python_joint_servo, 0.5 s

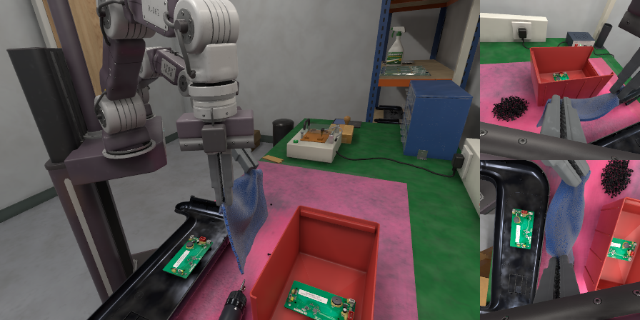R joints 64 35 73 0 72 -135, 253 -584 955, 0 1 -100, 95 -32 0, 4. L joints -67 60 49 9 18 -11, 332 -486 958, 27 -76 -59, -94 -34 0, 4. Torso joints 579. Camera 185 -958 1189, 24 88 -40, 96 -29 -6
right.servo_j([1.119, 0.603, 1.277, 0.004, 1.264, -2.361])
right.gripper.move(0.004)
left.servo_j([-1.169, 1.045, 0.850, 0.156, 0.306, -0.184])
left.gripper.move(0.004)
torso.move(0.579)

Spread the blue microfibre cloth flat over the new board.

right.servo_j([1.260, 0.586, 1.450, -0.004, 1.105, -2.499])
right.gripper.move(0.000)
left.servo_j([-1.223, 1.101, 0.814, 0.383, 0.386, -0.475])
left.gripper.move(0.000)
